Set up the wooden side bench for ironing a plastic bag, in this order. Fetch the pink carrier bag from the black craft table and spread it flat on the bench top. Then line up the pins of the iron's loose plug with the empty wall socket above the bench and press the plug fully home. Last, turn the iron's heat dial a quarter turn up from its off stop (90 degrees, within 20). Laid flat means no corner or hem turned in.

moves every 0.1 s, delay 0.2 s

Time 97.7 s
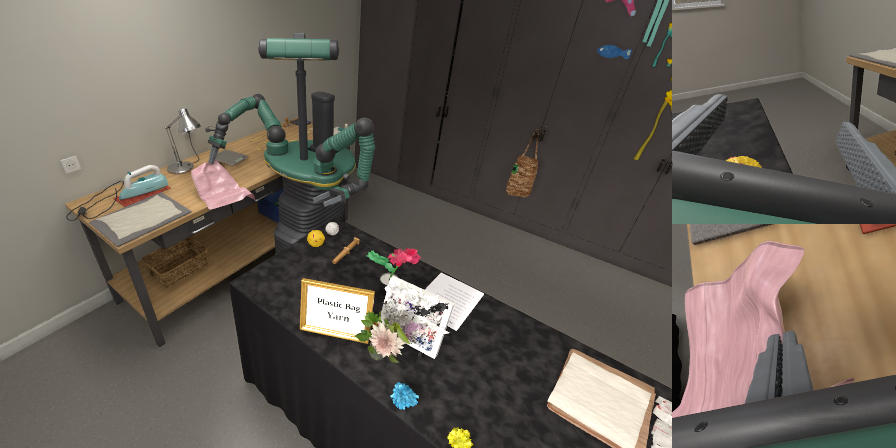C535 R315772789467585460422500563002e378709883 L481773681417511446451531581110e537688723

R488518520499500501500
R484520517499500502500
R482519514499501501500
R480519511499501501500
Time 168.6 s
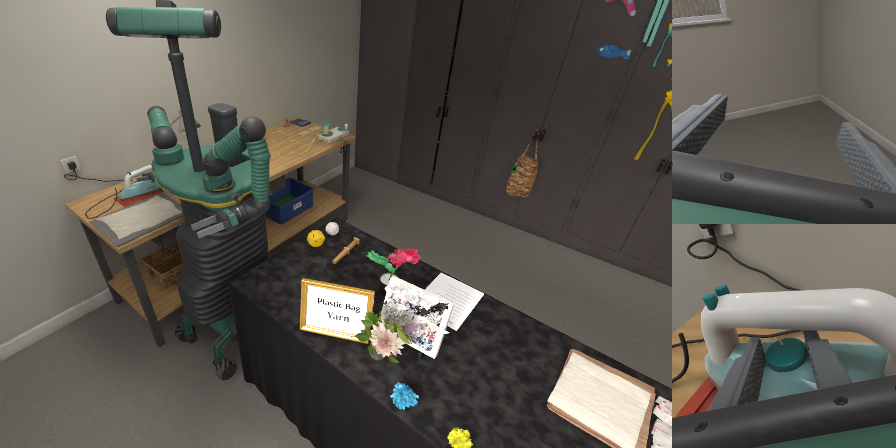C535 R215785762407531518519500598040e266687756 L371726549417511446451531581110e426640592

R499501503500506500500
R499501503500510499500
R499500503500514499500
R499500503500516500500
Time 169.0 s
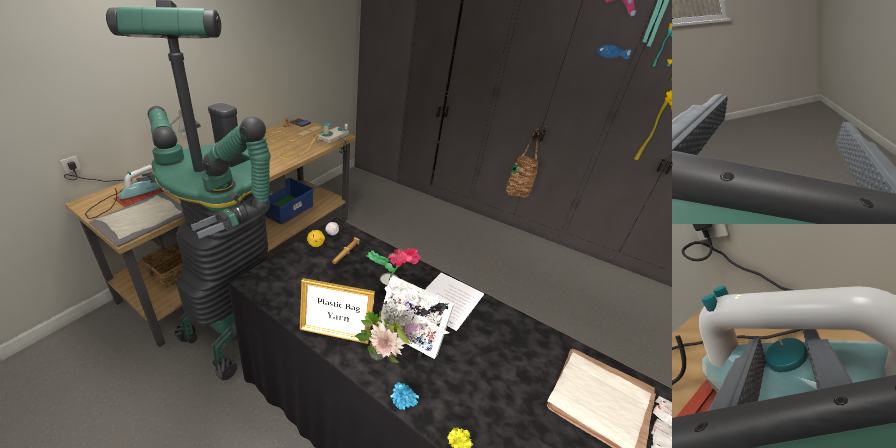C535 R215785762408531525526500597040e266688756 L371726549417511445451531581110e426640591

R499500503500517500500
R499500503500518500500
R499500504500518500500
R499500504500518500500e495512497
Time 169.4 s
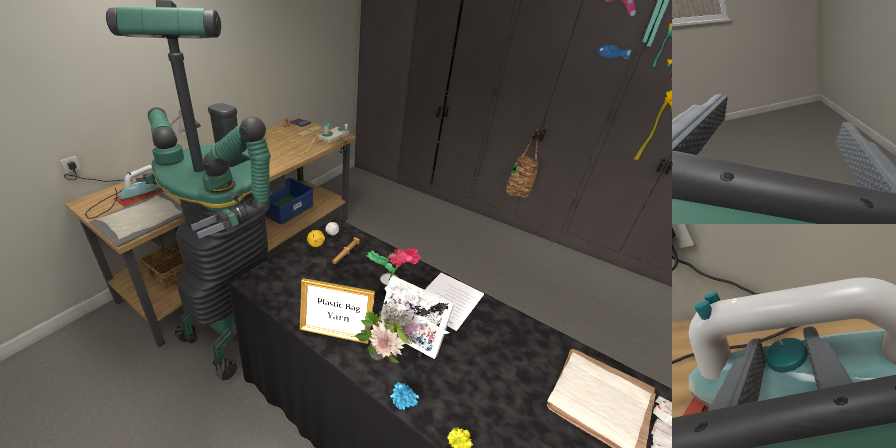C535 R215785762417531547549500587040e265690756 L371726549417511445451531581110e426640592

R499500504500518500500
R499500504500518500500
R499500504500517500500
R499500503500515500500
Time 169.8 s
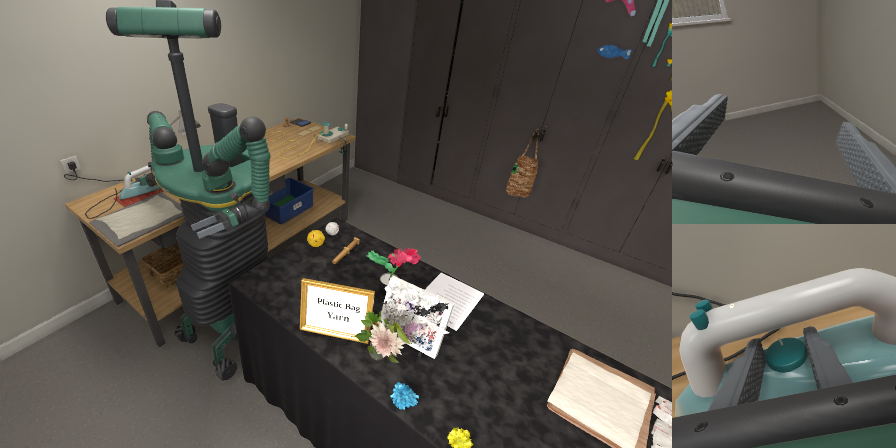C535 R215785762432531566570500572040e264695755 L371726549417511446451531581110e426640592

R499500503501512500500
R499500503501508501500
R499500503500505500500
R499500503500503500500
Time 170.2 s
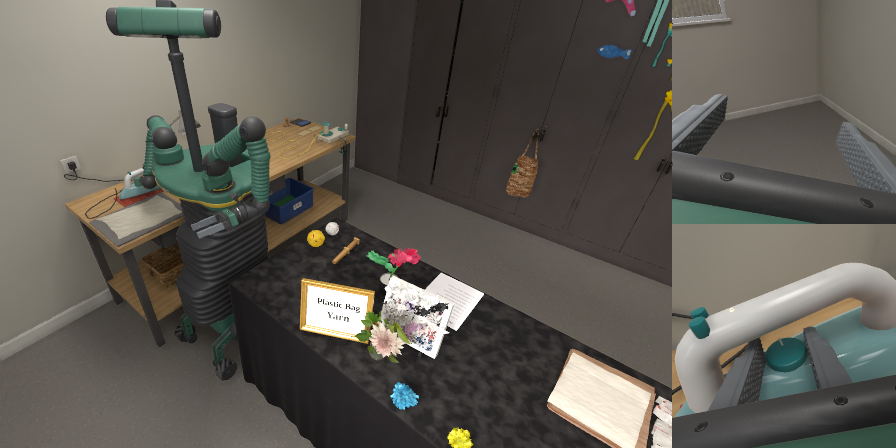C535 R216785762445531577581500558040e263700754 L371726549417511446451531581110e426640592

hold
hold
R499500501500500500500
hold
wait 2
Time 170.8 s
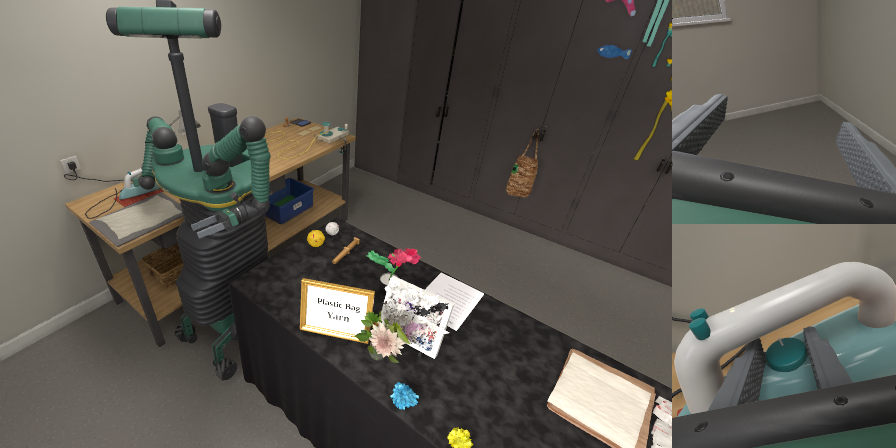C535 R216785762446531578582500557040e262701754 L370726549417511446451531581110e426640591

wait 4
R499500500500500500513
hold
hold
hold
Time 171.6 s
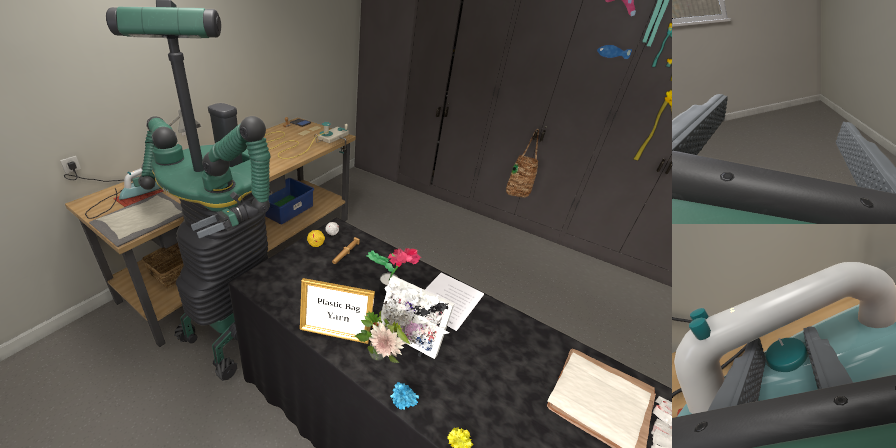C535 R215785762446531578582500557053e262701754 L370726550417511446451531581110e426640591

hold
R502500500
R503500499
R505499495499499499500
R508499490498498499515
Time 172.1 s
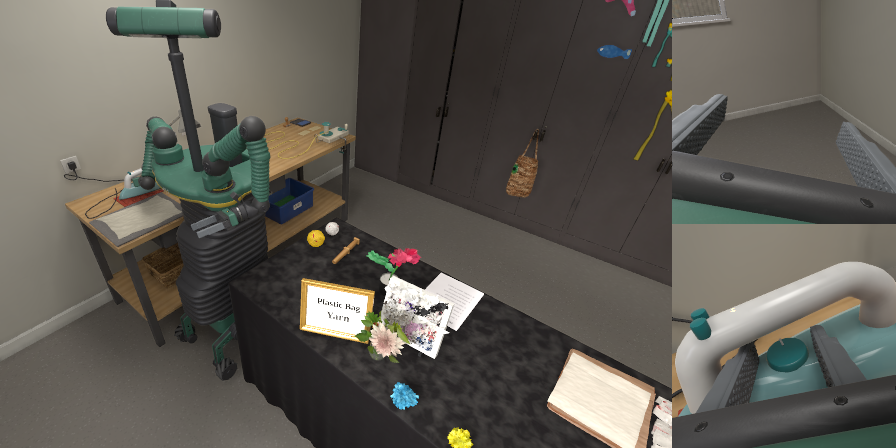C535 R216785762446531578582500557053e262701754 L370726550417511446451531581110e426640591

R512498485498497498500
R515497481497496498531
R520497476495496496500
R524497473493496495500
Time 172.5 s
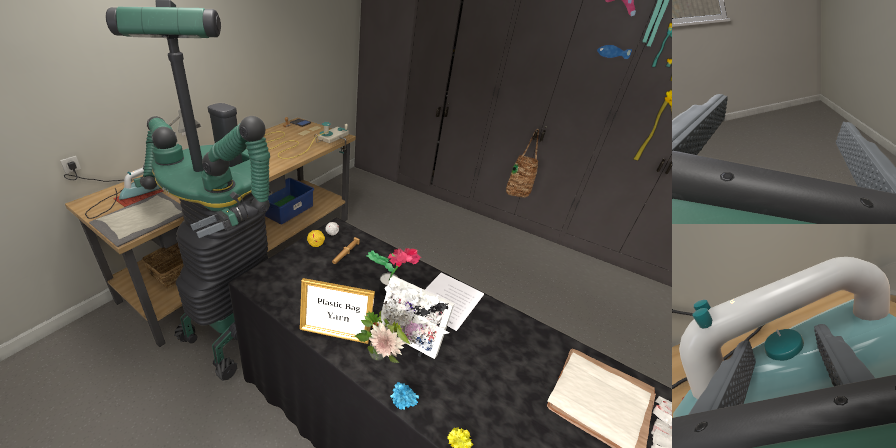C535 R220784757444534576580500560075e263701754 L370726550417511445451531581110e426640592

R526497472492496494500
R525497474493496494500
R519498480494497495500
R512499487496498496500
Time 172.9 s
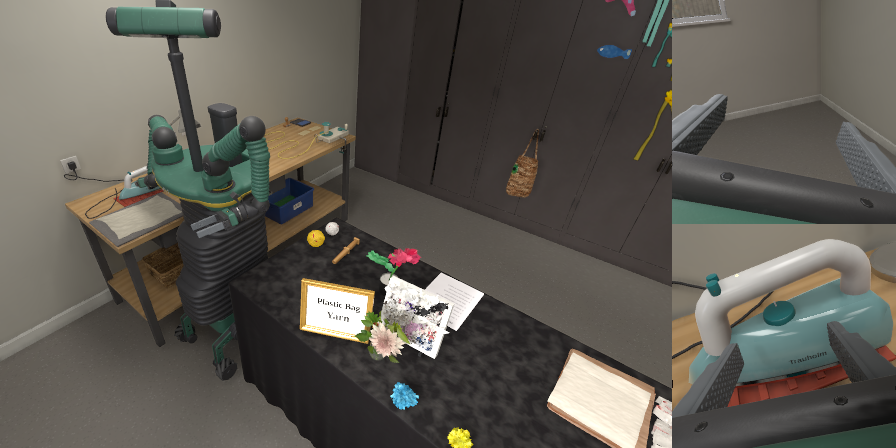C535 R230784746442545568576500565085e265698756 L370726550417511445451531581110e426640592

R506499493498499498500
hold
hold
hold
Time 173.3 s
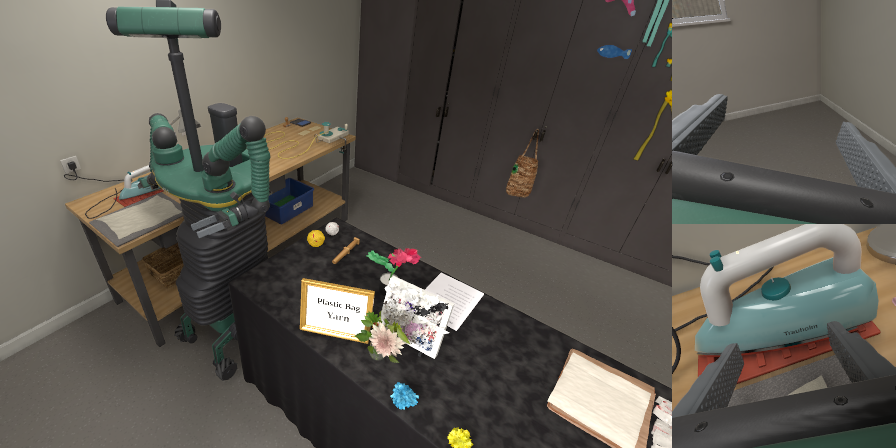C535 R235783741443551564575500567085e265697756 L370726550417511445451531581110e426640592

hold
hold
hold
hold
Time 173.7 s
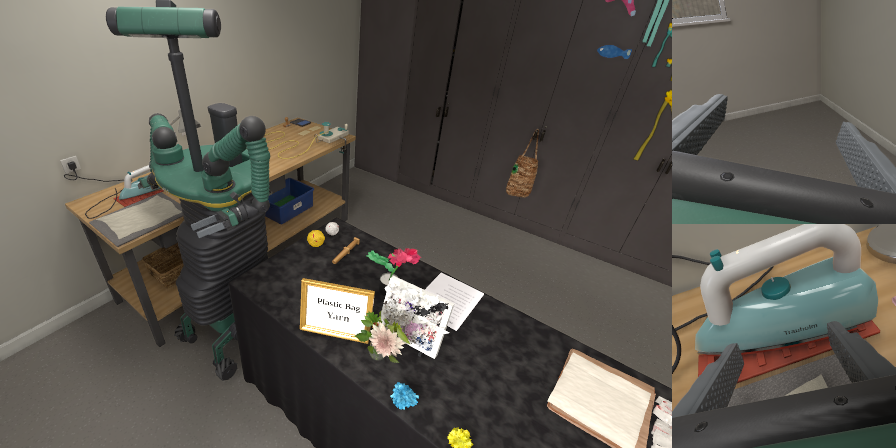C535 R235783741443551564575500567085e265698756 L370726550417511445451531581110e426640591

hold
hold
hold
hold
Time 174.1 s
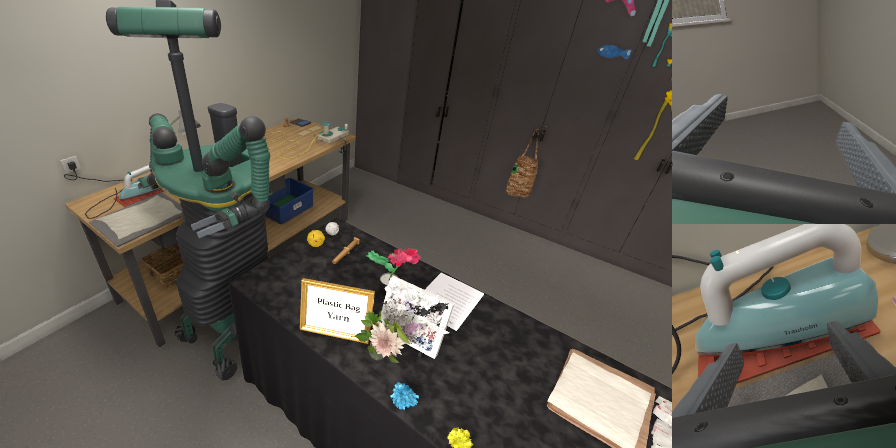C535 R234783741443551564575500567085e265698756 L370726550417511446451531581110e426640591

done
